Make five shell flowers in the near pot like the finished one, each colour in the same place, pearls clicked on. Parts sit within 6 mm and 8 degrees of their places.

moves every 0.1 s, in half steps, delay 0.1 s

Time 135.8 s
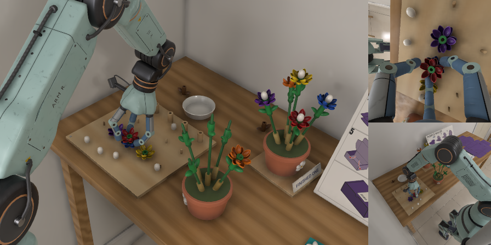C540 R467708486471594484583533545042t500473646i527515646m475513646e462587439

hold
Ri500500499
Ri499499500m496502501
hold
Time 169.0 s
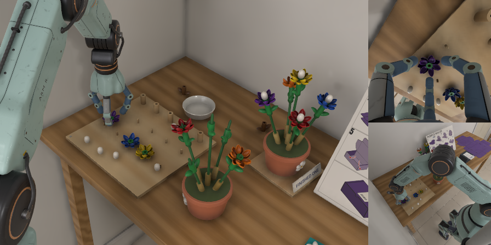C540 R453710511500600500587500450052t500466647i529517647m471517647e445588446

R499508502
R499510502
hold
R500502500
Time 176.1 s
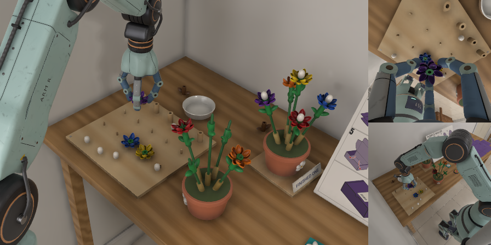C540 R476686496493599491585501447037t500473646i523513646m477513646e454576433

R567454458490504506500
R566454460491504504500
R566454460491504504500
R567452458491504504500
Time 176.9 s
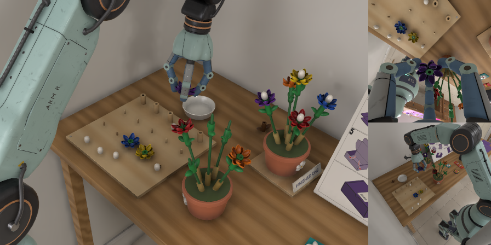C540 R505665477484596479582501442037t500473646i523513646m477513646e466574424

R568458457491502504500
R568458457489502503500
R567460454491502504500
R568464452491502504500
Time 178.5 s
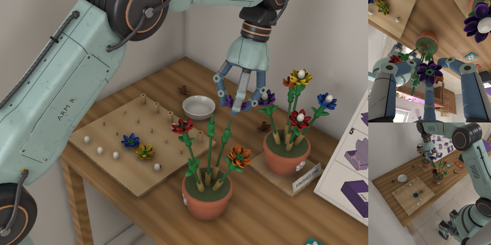C540 R530659455480593469580497440037t500473646i523513646m477513646e479579418

R493526492501500498500
R495522493
R495524493
R495524493
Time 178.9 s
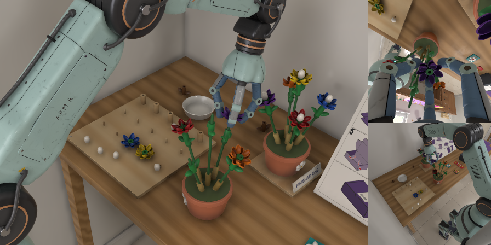C540 R528666453481593469580497440037t500473646i523513646m477513646e478578418

R495520493
R496514495
hold
R500500500
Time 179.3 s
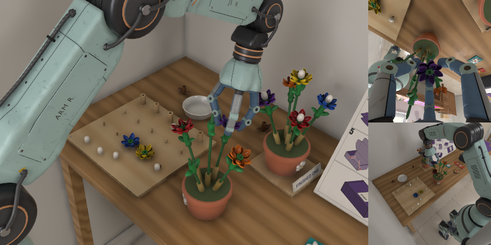C540 R527669452481593469580497440037t500473646i523513646m477513646e478578418

hold
hold
Rt500499500i501500500m500501500
Rt500495500i504502500m496503500
Rt500492500i508504500m493505500
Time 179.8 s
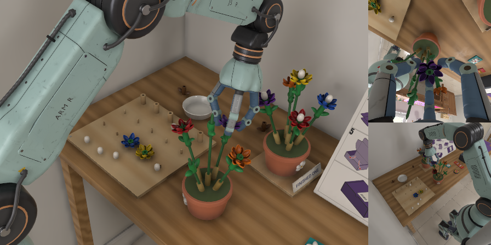C540 R528669452481593469580497440037t500473646i523513646m477513646e478578418

Rt500492500i508505500m492505500
hold
hold
hold
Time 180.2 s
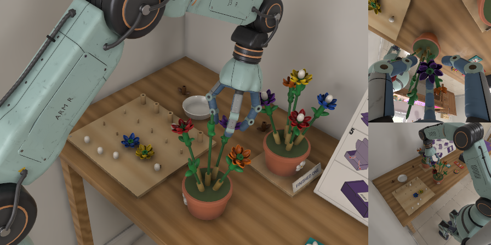C540 R528669452481593469580497440055t500464646i531518646m469518646e478578417

hold
R508466511
R510434523
R498436533
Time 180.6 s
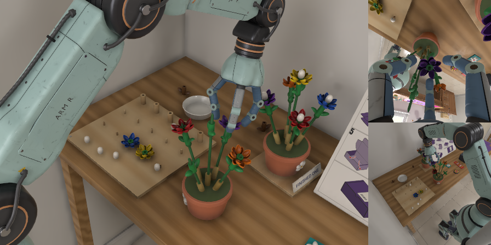C540 R529664454481593469580497440057t500464646i532518646m468519646e478578418

R479456536503500499500
R454490541506498497500
R429520544510496494500
R420540544512496495500
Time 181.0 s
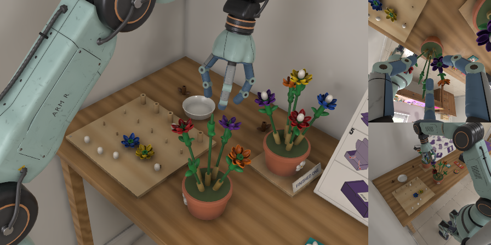C540 R520659463484595473581497441057t500464646i532518646m468519646e472574419

R418548541512496495500
R420554537513496493500
R421558535514494494500
R422558533514494494500
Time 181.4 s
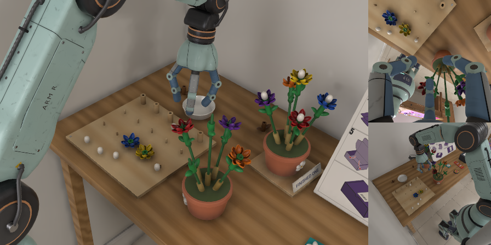C540 R505669471489597480583498444057t500464646i532518646m468519646e465571419

R422560532513496496500
R425560531513496496500
R426560529513496493500
R423564530513496493500
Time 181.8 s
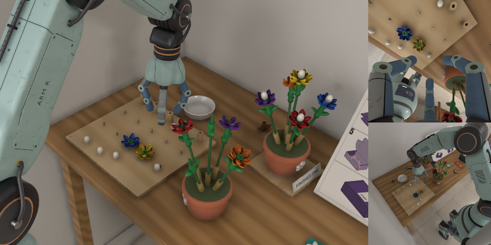C540 R488682478494599489585499447057t500464646i532518646m468519646e459569421

R428562530513496496500
R432568530513496496500
R440568525512496495500
R458558516
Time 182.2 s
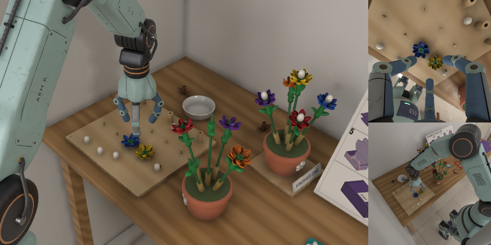C540 R473697485499600498586500449057t500464646i532518646m468519646e454571427

R477544510
R489526503
R497508501
hold
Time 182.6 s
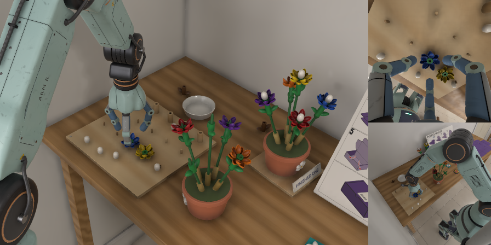C540 R468705487500600499587500450057t500464646i532518646m468519646e453575432

hold
hold
R502518501
R501536503
R499540502
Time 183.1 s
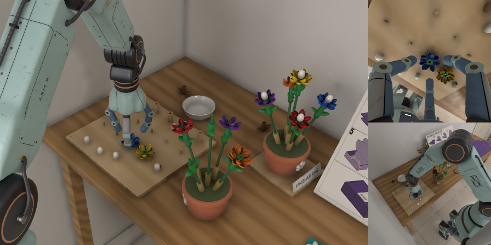C540 R468707487500600499587500450057t500464646i532518646m468519646e453576433

R500530500
R500518500
R500508500
hold
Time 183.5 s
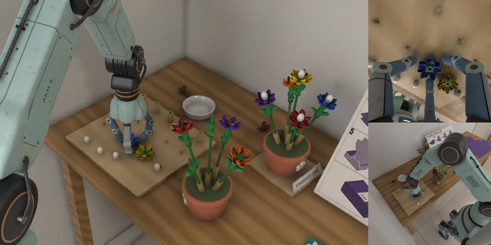C540 R468713487500600500587500450057t500464646i532518646m468519646e454580436

hold
R500500500t500504500i496498500m503498500
hold
Rt500504500i496498500m503498500
Rt500504500i496498500m503498500
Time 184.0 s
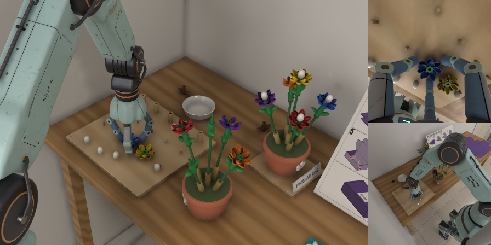C540 R468713487500600500587500450050t500468646i528517646m471517646e454580436

Rt500504500i496498500m503498500
Ri497498500m503498500
Rt500499500i501500500m501499500
Rt500501500i498498500m502499500
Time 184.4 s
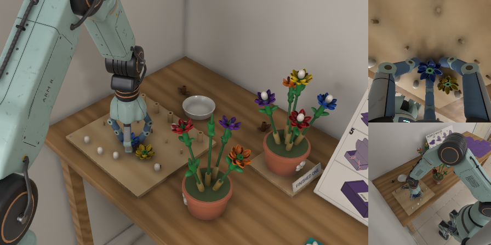C540 R468713487500600500587500450043t500471646i525515646m474515646e454580436

hold
Rt500501500i498499500
Rt500501500i498499500m502499500
hold
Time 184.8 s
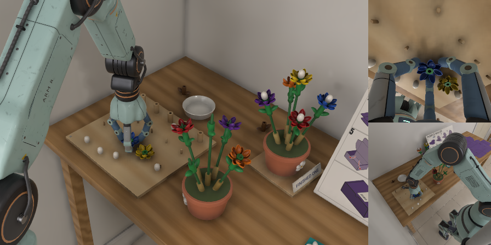C540 R468713487500600500587500450040t500472646i524514646m475514646e454580436

Rt500501500i497499500
Rt500502500m502499500
Ri498499499
hold
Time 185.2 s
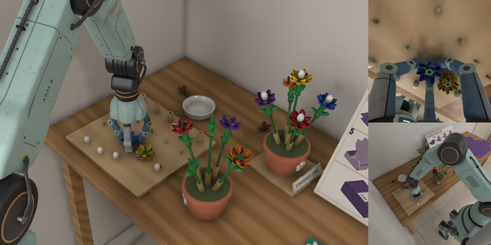C540 R468713487500600500587500450036t500473646i521513646m477514646e454580436

Ri500500499
R500498500i501501500
R500484500
R501466498
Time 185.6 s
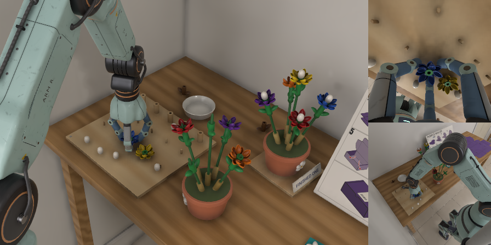C540 R468713487500600500587500450035t500474646i521513646m477513646e454580436

R502444492503500499500
R506426485504502497500i501500500
R513416471506502497500
R519414456507504495500
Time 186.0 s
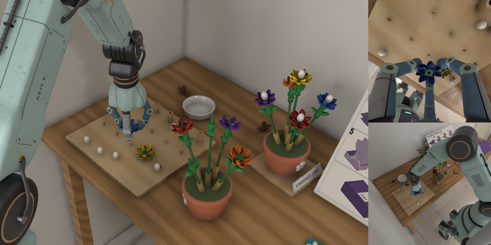C540 R469699485501600502586500449036t500474646i522513646m477513646e453572429

R523416442508504493500
R527426435510504494500
R533432429510504494500
R534436425508504493500
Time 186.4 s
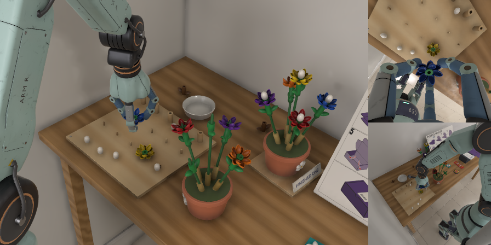C540 R475682473506599510585501447036t500474646i522513646m477513646e449559411

R534440423508504493500
R535444421508504493500
R536446417510506494500
R537450416510506494500
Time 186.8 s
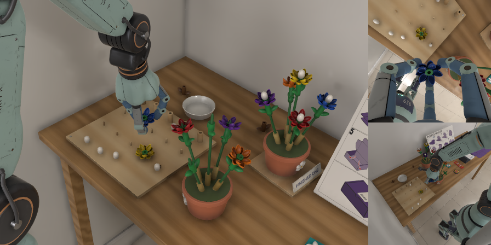C540 R482669456511598517583500444036t500474646i522513646m477513646e442551390

R538452418508504493500
R538454418506504492500
R539456417508504493500
R541458418508504493500
